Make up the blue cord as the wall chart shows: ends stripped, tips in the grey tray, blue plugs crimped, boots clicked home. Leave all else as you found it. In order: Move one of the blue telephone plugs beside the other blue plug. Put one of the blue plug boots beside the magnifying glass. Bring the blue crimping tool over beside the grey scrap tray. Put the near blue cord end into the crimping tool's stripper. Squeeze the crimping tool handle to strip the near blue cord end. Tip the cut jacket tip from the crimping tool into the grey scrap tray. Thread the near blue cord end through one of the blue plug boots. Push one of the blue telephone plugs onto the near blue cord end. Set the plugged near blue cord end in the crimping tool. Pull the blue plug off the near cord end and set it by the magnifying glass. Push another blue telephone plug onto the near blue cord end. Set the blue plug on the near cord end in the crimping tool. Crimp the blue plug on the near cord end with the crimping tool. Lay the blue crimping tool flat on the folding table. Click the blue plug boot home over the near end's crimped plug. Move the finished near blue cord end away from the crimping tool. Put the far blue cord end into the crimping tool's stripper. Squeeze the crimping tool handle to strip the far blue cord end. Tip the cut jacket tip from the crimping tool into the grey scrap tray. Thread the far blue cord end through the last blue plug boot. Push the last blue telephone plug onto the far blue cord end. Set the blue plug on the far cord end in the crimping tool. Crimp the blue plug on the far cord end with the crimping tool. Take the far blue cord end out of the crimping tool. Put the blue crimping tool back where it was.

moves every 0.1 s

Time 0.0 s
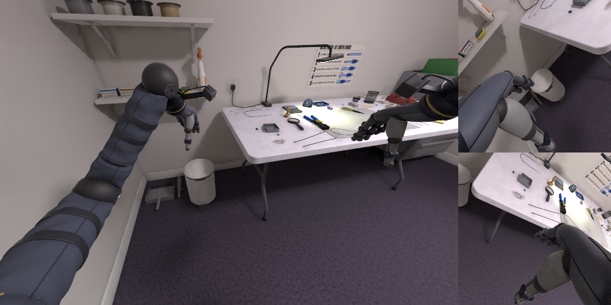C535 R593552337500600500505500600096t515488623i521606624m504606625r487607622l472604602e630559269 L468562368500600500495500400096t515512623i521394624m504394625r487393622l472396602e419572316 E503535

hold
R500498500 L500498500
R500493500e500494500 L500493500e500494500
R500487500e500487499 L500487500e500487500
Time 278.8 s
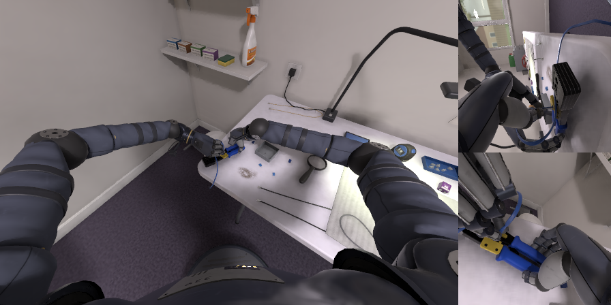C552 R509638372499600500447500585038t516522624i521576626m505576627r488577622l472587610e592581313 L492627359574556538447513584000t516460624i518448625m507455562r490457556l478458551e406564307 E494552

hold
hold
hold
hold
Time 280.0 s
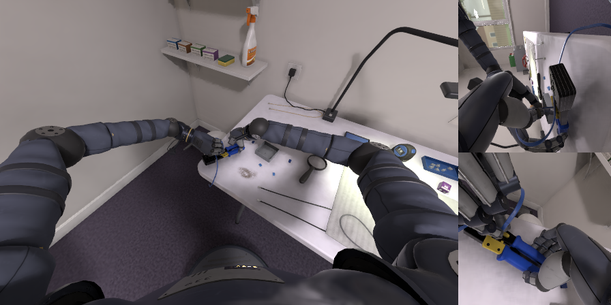C552 R509637372499600500447500585038t515523624i521576626m503576627r488576621l472587610e593581313 L492625359574556538447513584000t516460624i518448625m507455562r490457556l478458551e406562307 E494552

hold
hold
hold
hold
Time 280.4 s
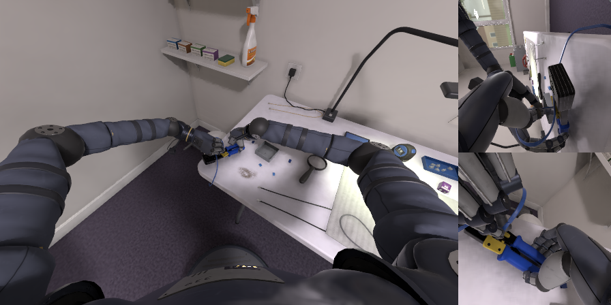C552 R508637372499600500447500585038t514523624i521576626m503576627r488576622l472587610e592581313 L492625359574556538447513584000t516460624i518449625m507455562r490457556l478458551e406561307 E494552

hold
hold
hold
Lt501482494i501514494
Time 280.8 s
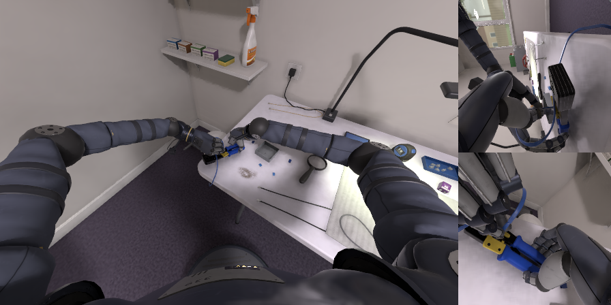C552 R508637372499600500447500585038t514523624i521576626m503576627r488576621l472587610e592581313 L492625359574556538447513584000t516460624i518449625m507455562r490457556l478458551e406561307 E494552

Lt501482493i501515493
hold
hold
hold
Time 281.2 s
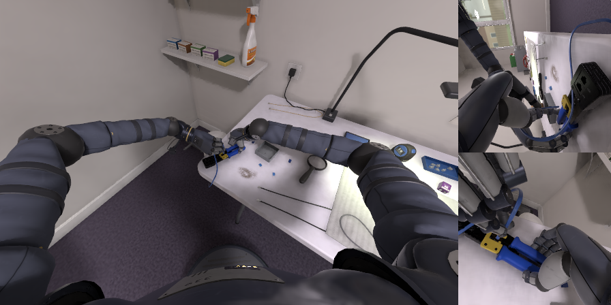C552 R509638372500600499447500585038t515523624i521576626m502576627r488577621l472587610e592581313 L493624359574556538447513584000t515460624i517448625m507454562r490457556l478458551e406561307 E494552

R500501500502500498500
R499500500503500496500
R499500500502501496500 L499501500
R500500500502501496500
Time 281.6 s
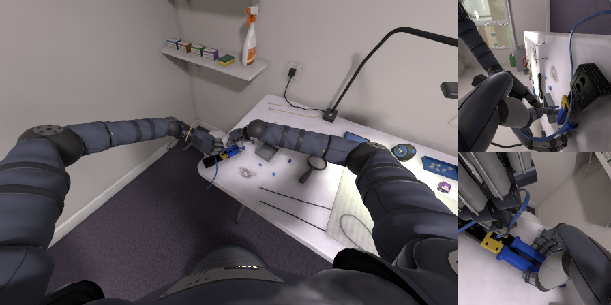C552 R509638372504600503447500585038t515523624i521576626m502576627r488577622l472587610e591581313 L492624359574556538447513584000t514460624i517448625m507454562r490457556l478458551e405561307 E494552

R500500500502500496500
R499500499502500496500
hold
R500500500501500499500
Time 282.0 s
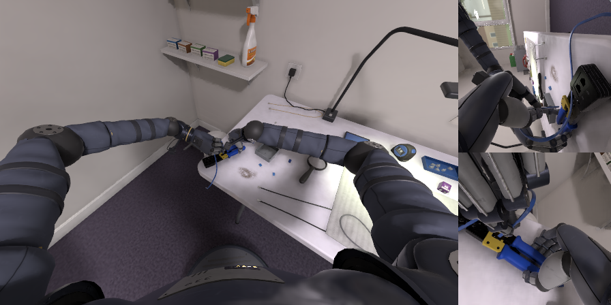C552 R509638372509599505447500585038t515523624i521576626m502576627r488576622l472587610e590581314 L492624359574556538447513584000t514460624i517448625m507454562r490457556l478458551e405561307 E494552

R500500500
hold
hold
hold
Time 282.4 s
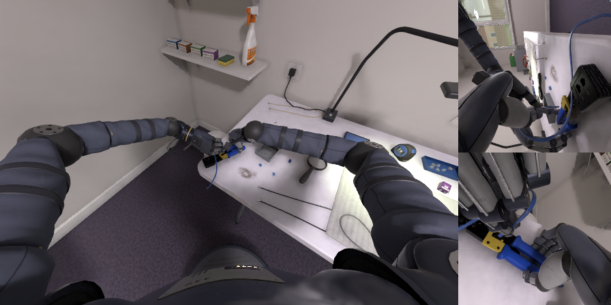C552 R509638372509599506447500585038t515523624i521576626m502576627r488576622l472587610e590581314 L492624359574556538447513584000t514460624i517448625m507454562r490457556l478458551e405561307 E494552

hold
Lt502484494i502514494
Lt502486495i502512495
Li502511496
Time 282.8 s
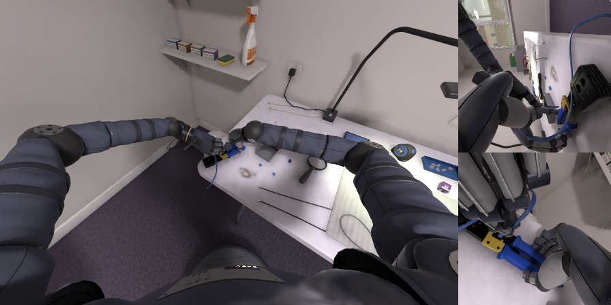C552 R509638372509599506447500585038t515523624i521576626m502576627r488576622l472587610e590581314 L492624359574556538447513584000t514460624i517448625m507454562r490457556l478458551e405561307 E494552

Lt502488496
Li502510496
R500500500500500500500 Lt502489496
R501500500498500502500
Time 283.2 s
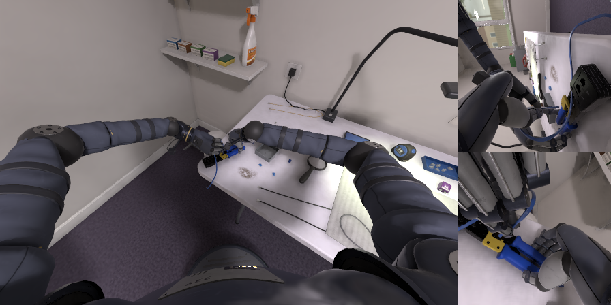C552 R509638372508600505447500585038t515523624i521576626m502576627r488576622l472587610e590581314 L492624359574556538447513584000t514459624i517447625m507454562r490457556l478458551e405561307 E494552

R501500500497500505500
R501500500497500506500
R501500500497500505500
R500500501498500503500
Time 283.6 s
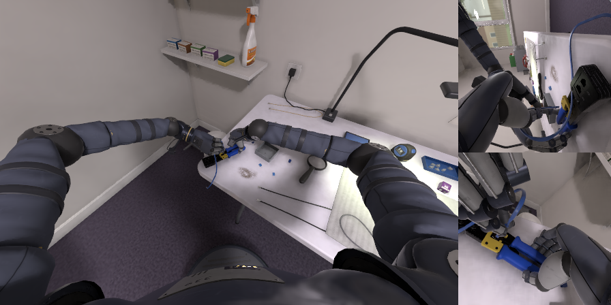C552 R509638372501600501447500585038t515523624i521576626m502576627r488576621l472587610e592581313 L492624359574556538447513584000t514459624i517447625m507454562r490457556l478458551e405561307 E494552

Rt500542482r499498500
R500500500
hold
Rt499533488i500492498m502482494
R501500499t499512498i500497500m501491498r500499500
R501500498t500499500i500501500m500501500r500501500
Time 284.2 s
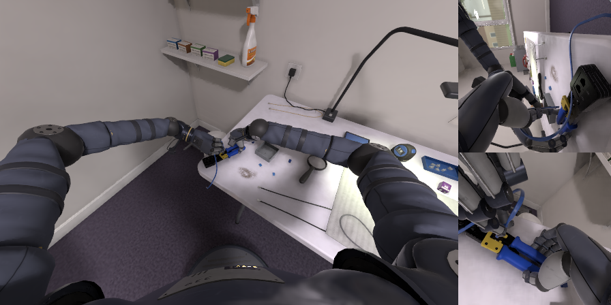C552 R509638372500600501447500585039t515523624i521577626m502577627r487577622l472587610e593581312 L492624359574556538447513584000t514459624i517447625m507454562r490457556l478458551e405561307 E494552

R502500497t500498500i500502500m500502500r500502500l500502499
R502501496t499497500i500503500m500503500r500504500l500504499
R502501497t499500500i500503500m500502500r500504500l500505498
R502501497t498491499i500509499m501507498r501510500l500510496
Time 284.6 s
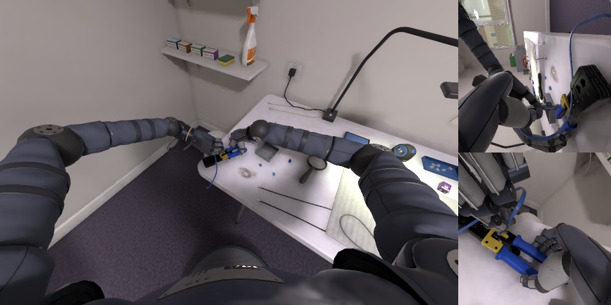C552 R510638371500600500447500585052t516515625i521583626m501582627r487582622l473589609e594581312 L492624359574556538447513584000t514459624i517447625m507454562r490457556l478458551e405561307 E494552

R502501497t498488499i500512499m502510498r501513500l499513494
R502500498t498489499m503508498r501512499l499511496
Rt499495500i501500500m502503499r500502500l499505498
Rt500501500i500494500m501497500r499496500l499500500
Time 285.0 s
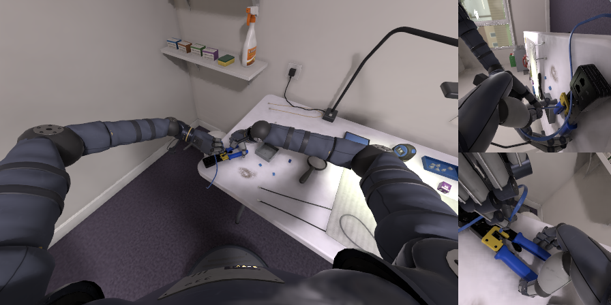C552 R510638370500600500447500585075t514503624i521593625m504592625r488595621l472600605e594581311 L492624359574556538447513584000t514459624i517447625m507454562r490457556l478458551e405561307 E494552

Rt501503500m500496500r499493500l500497502
Rt501503500l500496502
Rm500498500l501495502
Rl500495502
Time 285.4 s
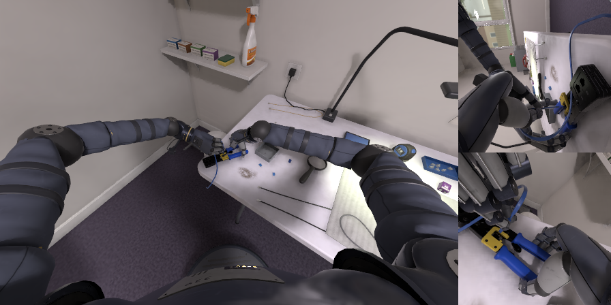C552 R510638370500600500447500585068t515505624i521588625m504589625r487588621l472595607e594581311 L492624359574556538447513584000t514459624i517447625m507454562r490457556l478458551e405561307 E494552

R502500501l500495502
R504500502
R506500503
R506500503
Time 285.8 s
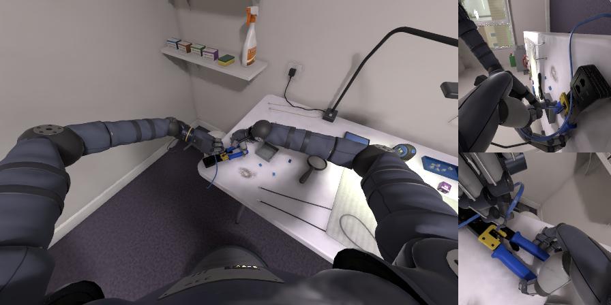C552 R512638371500600500447500585067t515506624i521588625m504588625r487588621l472590609e595581311 L492624359574556538447513584000t514459624i517447625m507454562r490457556l478458551e405561307 E494552

hold
hold
Rm499499500
L500501501499501500500
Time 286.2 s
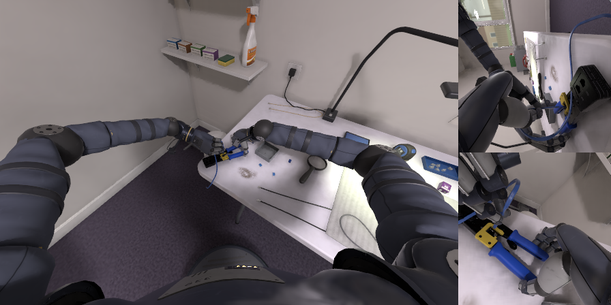C552 R513638371500600500447500585067t515506624i521588625m504588625r487588621l472590609e596581311 L492624359574556538447513584000t514459624i517447625m507454562r490457556l478458551e405561307 E494552

L500502502497503500500
L500503503495504501500
Rm501499500 L500502503495504501500
L500502503496503501500
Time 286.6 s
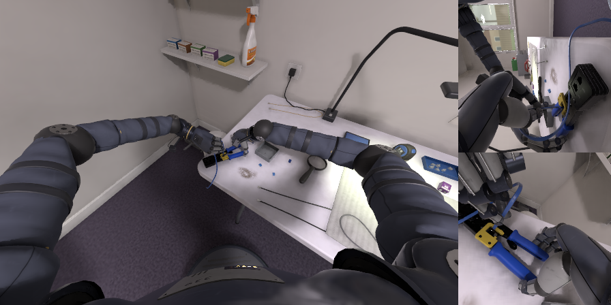C552 R513638371500600500447500585066t515506624i521588625m504588625r487588621l472590609e595581311 L492626360575559530452518586000t514459624i517447625m507454562r490457556l478458551e410562309 E494552

L500502502496503501500
hold
hold
hold
L500502500
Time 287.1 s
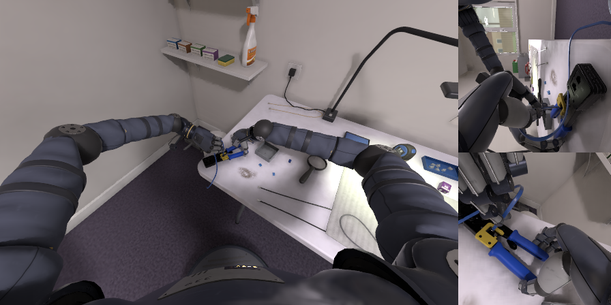C552 R513638371500600500447500585066t515506624i521588625m504588625r487588621l472590609e595581311 L492626360575560527453520586000t514459624i517447625m507454562r490457556l478458551e413563310 E494552

Rm499499501 L500504500
L500505500
L500504500
L500504500
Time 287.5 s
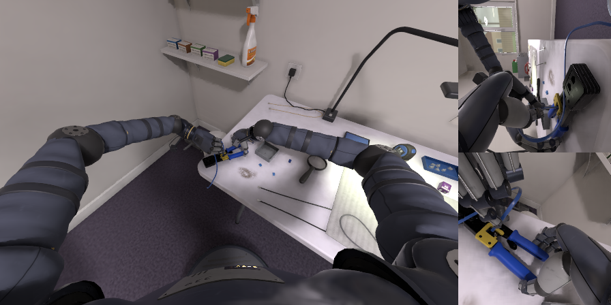C552 R513638371500600500447500585066t515506624i521588625m504587626r487588621l472590609e595581311 L492628360575560527453520586000t514459624i517447625m507454562r490457556l478458551e414565310 E494552

L500504500
L500504499
Rm501499499 L500504499
L500504500
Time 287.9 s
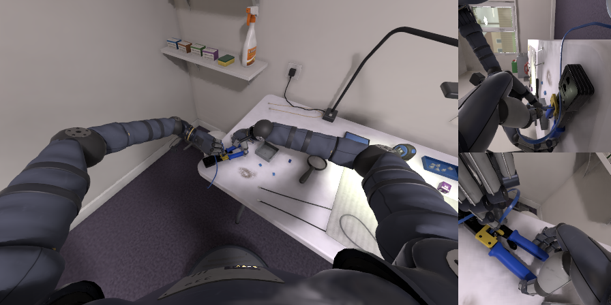C552 R513638371500600500447500585066t515506624i521588625m504587626r487588621l472590609e595581311 L492630360575560527453520586000t514459624i517447625m507454562r490457556l478458551e414566310 E494552

hold
L501501499
L500501499
hold
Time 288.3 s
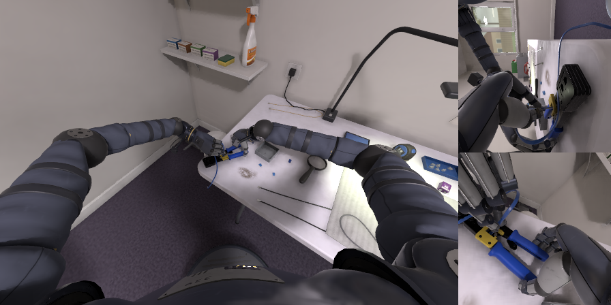C552 R513638371500600500447500585066t515506624i521588625m504587625r487588621l472590609e595581311 L492631360575560527453520586000t514459624i517447625m507454562r490457556l478458551e415567310 E494552

hold
L500501500
hold
Rm499500500
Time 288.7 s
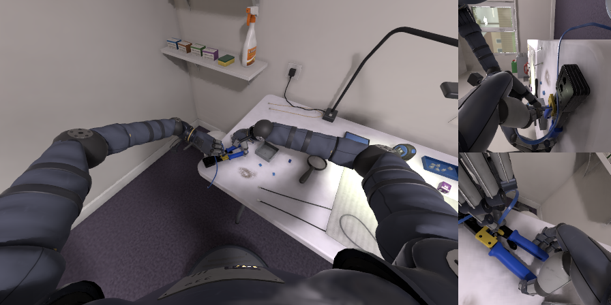C552 R513638371500600500447500585066t515506624i521588625m504587625r487588621l472590609e595581311 L492631360575560527453520586000t514459624i517447625m507454562r490457556l478458551e415567310 E494552

hold
hold
R499500502t500502500i500499500r500494500l500494500
R498500504t501518499i500491500m501495500
R498499503t502534495i500483499m501491499
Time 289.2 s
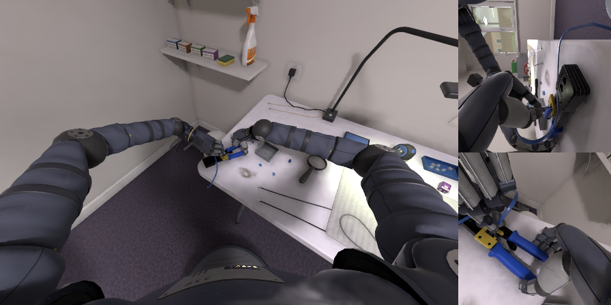C552 R512639372500600500447500585061t515509624i521585625m504586625r487584621l472584609e595581311 L492631360575560527453520586000t514459624i517447625m507454562r490457556l478458551e415567310 E494552

Rt503542490i500479497m500489498r501494500
Rt503525494i500485498m500494499
Rt502517496i499483498m500490499l500494500
Rt502509499i500488499m500492500r500498500l500492500 L500500500
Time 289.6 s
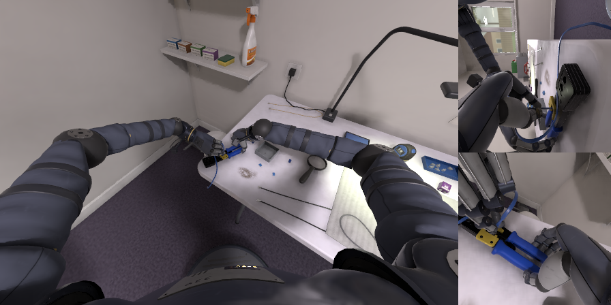C552 R512639372500600500447500585042t515523624i521580625m504581625r488581622l472582609e595581311 L492631360575560527453520586000t514459624i517447625m507454562r490457556l478458551e415567310 E494552

Rt502505499i500491499m500494500r500499500
Rt501503500i500494500m500497500
Rt501502500i500495500r500499500
Rt501501500i500496500m500498500
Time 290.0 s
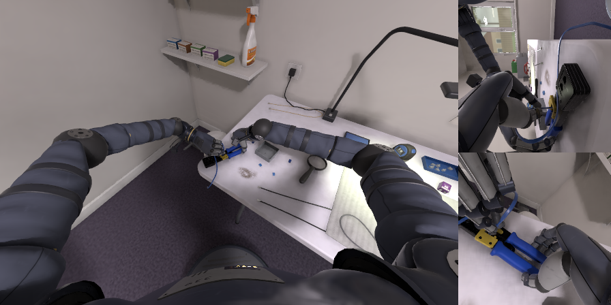C552 R512638372500600500447500585046t515518624i521579626m504579626r488580622l472576609e595581311 L492631360575560527453520586000t514459624i517447625m507454562r490457556l478458551e415567310 E494552

Rt500501500i500497500
Rm500499499
Rt500503499i500497499
Rt500503499i500497499
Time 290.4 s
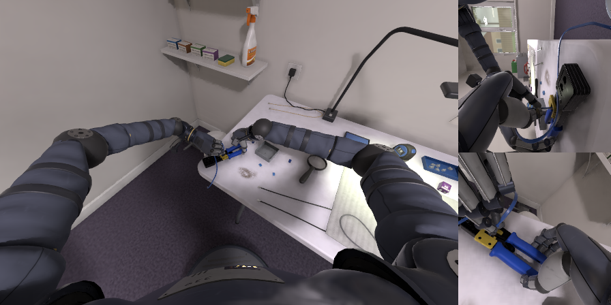C552 R512638372500600500447500585050t516515625i521580626m504580625r488579622l472576609e595581311 L492631360575560527453520586000t514459624i517447625m507454562r490457556l478458551e415567310 E494552

R499500501t500508499i500495499m500498500
R498499503t500516498i499491499m500496499r500499500
R498499503t501525495i499487498m500494499r500498500
Rt502525495i499486498m500493499r500497500
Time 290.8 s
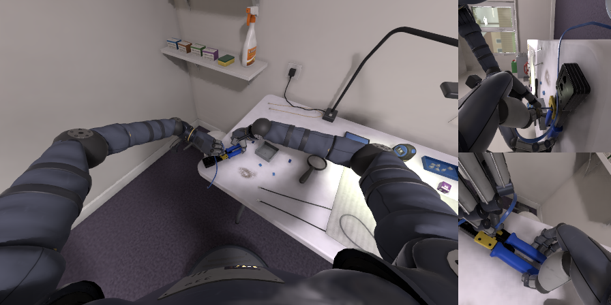C552 R511638373500600500447500585043t514519624i521578625m504579625r488579622l472576609e594581312 L492631360575560527453520586000t514459624i517447625m507454562r490457556l478458551e415567310 E494552

Rt502517497i500489499l500499500
Rt502511498i500492499m500495499l500498500
Rt502507499i500494499m500497499 Lt503490497i501510497
Rt503518496i499487498m500493499r500497500
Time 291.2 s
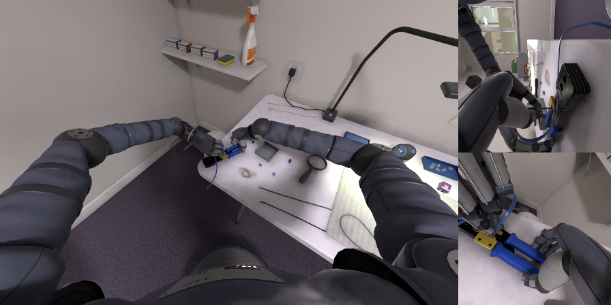C552 R511638373500600500447500585044t515519624i521577625m504578625r488578622l472574609e594581312 L492631360575560527453520586000t514459624i517447625m507454562r490457556l478458551e415567310 E494552

R499499501t504533490i499480496m500490498r500496499 L499500501
Rt505539486i499477494m500489497r500495499
R499499501t505540485i500477494m500488497r500495499l500499500
Ri500476494m501487497l500498500
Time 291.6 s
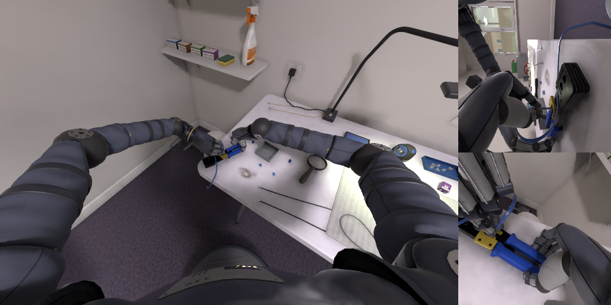C552 R511638373500600500447500585038t514522624i521575625m504576625r488576621l472574609e593581312 L492631360575560527453520586000t514459624i516447626m507455562r490457556l478458551e415567310 E494552

Rt506538486
Rr500495499
hold
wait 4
Lt503488496i502511495
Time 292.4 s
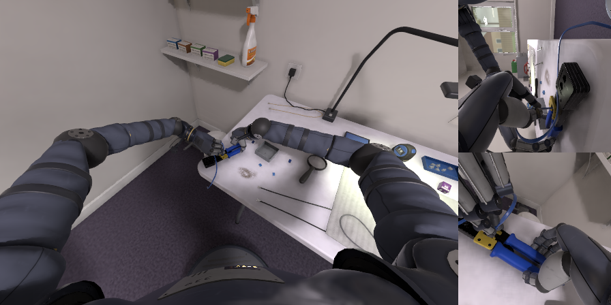C552 R511638373500600500447500585038t515522624i521575625m505576625r487574621l472572609e593581312 L492631360575560527453520586000t514460624i516447626m507455562r490457556l478458551e415567310 E494552

Lt503485494i503515493
Lt503484494
hold
hold
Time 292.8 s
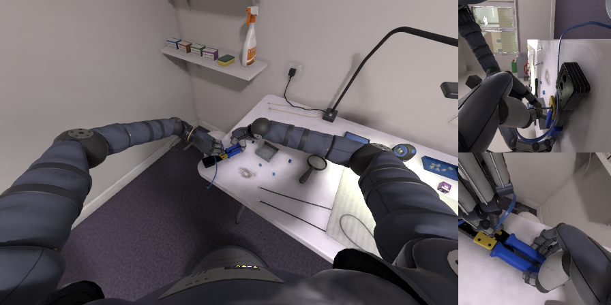C552 R511638373500600500447500585038t515522624i521575625m505576625r487574621l472572609e593581312 L492631360575560527453520586000t514459624i518448625m507455562r490457556l478458551e415567310 E494552

R499500500501500497500 L500500500
R499500499503500495500
R499500499504501494500 L500498500
R499500499504501493500 L500497500
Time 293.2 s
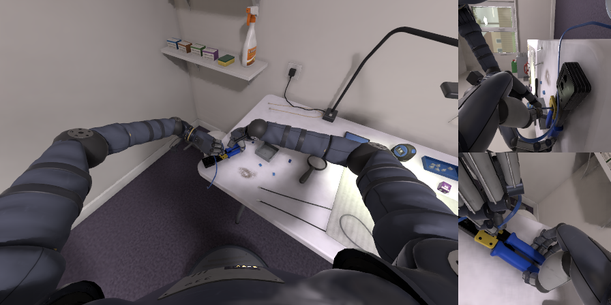C552 R511638373508600505447500585038t515522624i522575625m505576625r487573621l472572609e592581313 L492630360575560527453520586000t515459624i518448625m507455562r490457556l478458551e415567310 E494552

R499500499504500493500 L500496500
R499500500504500494500 L501495500
Re497497503
hold
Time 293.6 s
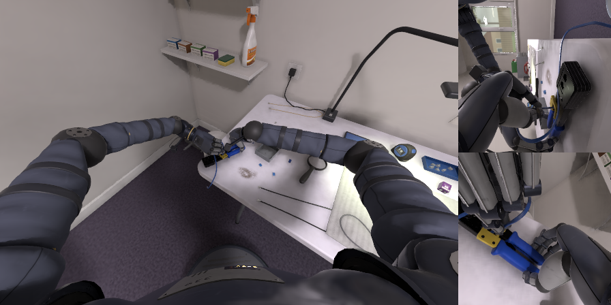C552 R511638373514599509447500585038t515522624i522575625m505576625r488571620l472572609e590580314 L492630361575560527453520586000t515460624i518448625m507455562r490457556l478458551e415566310 E494552

R501500500500500499500t506538485m499487496r500497500
hold
hold
hold
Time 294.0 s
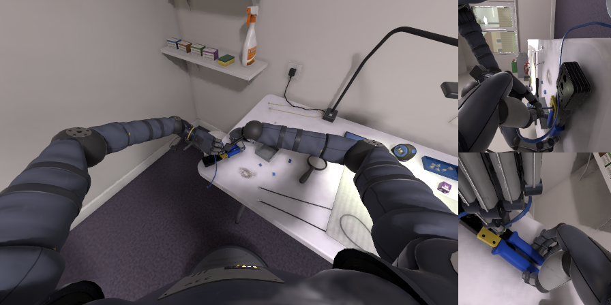C552 R511638373514599509446500584038t515522624i522575625m504575625r487570621l472572609e590580314 L492629361575560527453520586000t515460624i518448625m507455562r490457556l478458551e415566310 E494552

hold
R500500499501501498500 L500498499
R500500499503501496500 L500497499
R499500499503500496500r501497500 L499496499
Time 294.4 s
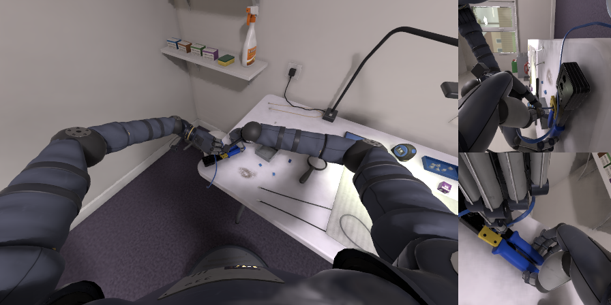C552 R511638373518598511447500585038t515522624i522575625m504575625r487570621l472572609e589580314 L492629360575560527453520586000t515460624i518448625m507455562r490457556l478458551e414566310 E494552

R499500500503500496500 L499496499
R499501500503501496500 L500496500
R499501499502501496500i498476493r500497499 L500496500
R499501499501500497500
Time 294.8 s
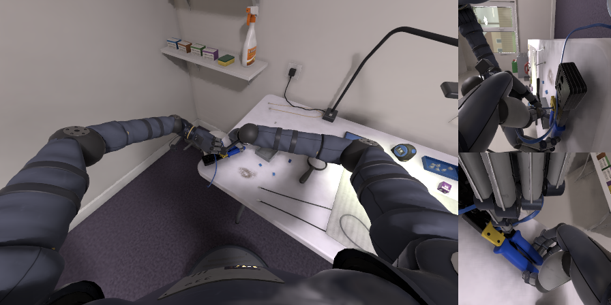C552 R511638373523596514447500585038t515522624i521575625m503575625r488567620l472572609e588580315 L492628361575560527453520586000t515460624i518448625m507455562r490457556l478458551e414565310 E494552

hold
Rr500498500
hold
Ri499477494r500500501
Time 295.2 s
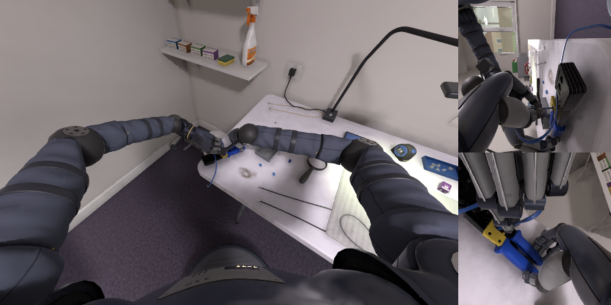C552 R511638373523596515446500584038t515522624i520575625m503575625r488565620l472572609e587580315 L492628361575560527453520586000t515460624i518448625m507455562r490457556l478458551e414565310 E494552

Rr500503501
L500497499
R500502500 L500496499
Rm501488496r500501500 L500496499
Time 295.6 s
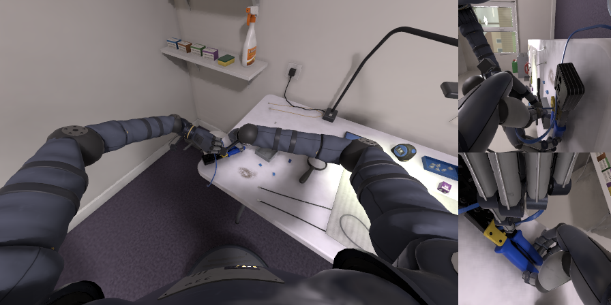C552 R511638373523596515446500584038t515522624i520575625m503575625r488567621l472572609e587580315 L492627361575560527453520586000t515460624i518448625m507455562r490457556l478458551e414565310 E494552

R500503500r500498500 L500496500
L500496500
R500504499r499500500 L500496499
Rr499504501
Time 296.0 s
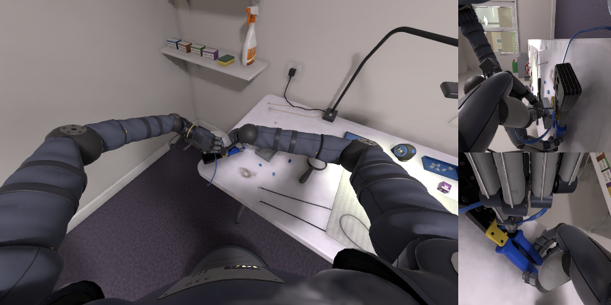C552 R511638373523596515446499584038t515522624i519575625m503575625r488566621l472572609e587580315 L492626361575560527453520586000t515460624i518448625m507455562r490457556l478458551e413564310 E494552

hold
Rr500501500
Rr501498499
hold
Rt505538486r500497500
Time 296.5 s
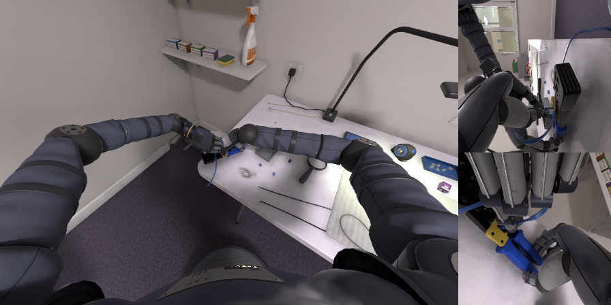C552 R511638373523596515446499584038t515522624i519575625m503575625r488567621l472572609e587580315 L492626361575560527453520586000t515460624i518448625m507455562r490457556l478458551e413564310 E494552

R501505500
R501506500r500501500
R501507499r500504501
R501508499
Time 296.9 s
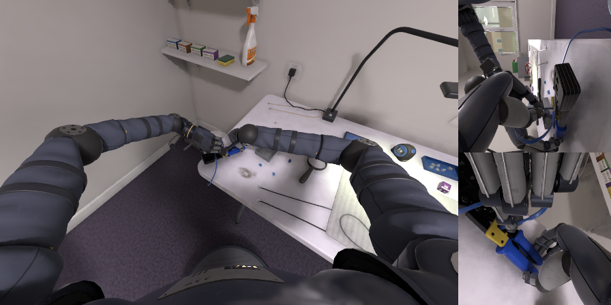C552 R511638374523596516446499584038t515522624i519575625m503575625r488567621l472572609e587581316 L492626361575560527453520586000t515460625i518448625m507455562r490457556l478458551e413564310 E494552

R501509500i501477494r500501500
R501510500
hold
Rm501489497r500498501
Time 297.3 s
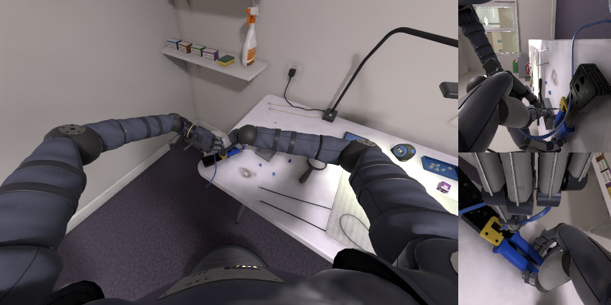C552 R511638374523596516447499585038t516522624i521575625m504575625r488567620l472572609e587581316 L492626361575560527453520586000t514459624i518448625m507455562r490457556l478458551e413564311 E494552

L499502502
hold
hold
Rr500501501
